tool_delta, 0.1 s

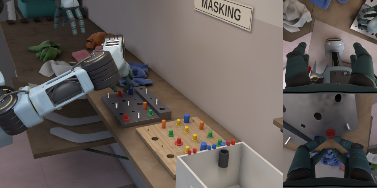R -82 612 1488, 6 90 43, -99 0 15, 20, tips 18 -18 131, 19 18 131, -19 13 131, -19 -14 131. L -279 396 1555, 0 100 0, 67 0 -74, 112, tips 19 66 131, 19 -66 131, -19 -66 131, -19 66 131. Base. Camera 667, 0 40 92, 100 0 0

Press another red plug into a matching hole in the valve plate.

R520475465504500509501t500499500i500500499m500505500r500496500 L500500500500500500500 B500500500
